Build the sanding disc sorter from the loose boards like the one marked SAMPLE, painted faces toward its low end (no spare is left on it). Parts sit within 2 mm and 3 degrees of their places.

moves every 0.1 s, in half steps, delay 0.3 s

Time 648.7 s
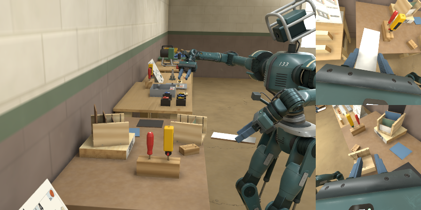C515 R534587740466558426409500541036e622564809 L569599523431568524533500594056e668564552

hold
hold
hold
hold
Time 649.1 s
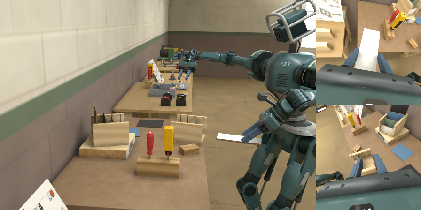C515 R534587738467558425408500540036e621564808 L572599522431568523532500595056e672564552

L500500503
R508504497501498493500 L500502517499504501500
R518510493501494484500 L500504534497510500500
R535522487503490469500 L499508566494518500500
R551530483506486458500 L497512596492526500500
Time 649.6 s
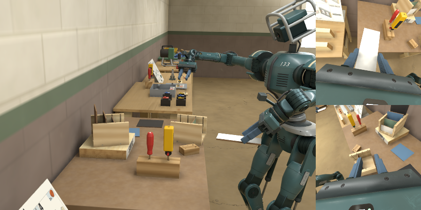C515 R534587738467558425408500540036e621564808 L572599522431568523532500595056e672564552

R561536479508482449500 L499516615492532500500
R568538477511480443500 L500514622492534503500
R569538479514482441500 L499514623492534503500
R569536479517482441500 L499514623492534503500
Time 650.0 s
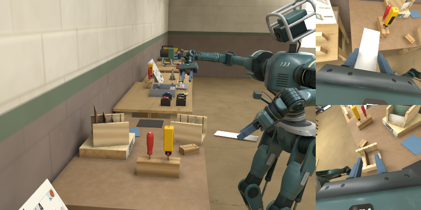C515 R541591735485564425408518534036e618564807 L572601535434569529543504590056e677564551

R568534480520482443500 L499514623493534504500e496498499
R568534480522480446500 L499516623493536504500
R564532484524480450500 L500514622494534506500
R557530486524482453500 L500514624494534506500
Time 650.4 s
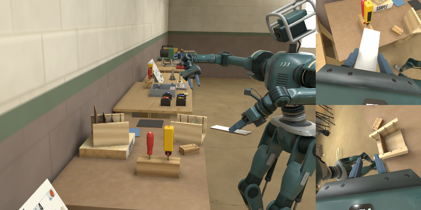C515 R555599730523568431419553525036e609564802 L572604561441570539563511577056e680565551

R542520489520488466500 L500514624494534509500
R527512493513492479500 L500514622494534509500
R514504497 L500514622497534508500e455500509
Re497494497 L500514624497534508500e449504511
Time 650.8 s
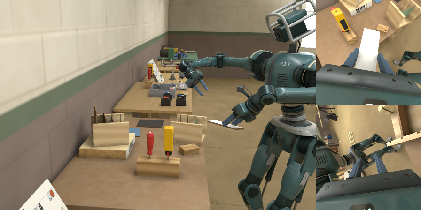C515 R569606726557563447441576526036e600566796 L573607587449570550580517558056e676566551

R499500501500500500500 L499512620497534511500e445508516
L500514622497534511500
L500516622499532510500
L500514622500532511500
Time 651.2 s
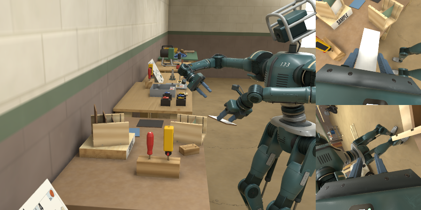C515 R573607725565560453447580529036e598567794 L574610613458569559590524535056e667567553

L500512622501532513500
L502512620500532514500
L502512620500532514500e429516548
L502514620503532514500e429516554
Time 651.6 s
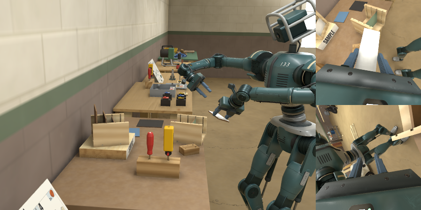C515 R572607725565560453447580529036e597566794 L575613639468567567594532512056e653570559

L502514620503530514500e432526562
L502514620504530516500e437530567
L500512619506530517500
L502514620506530517500
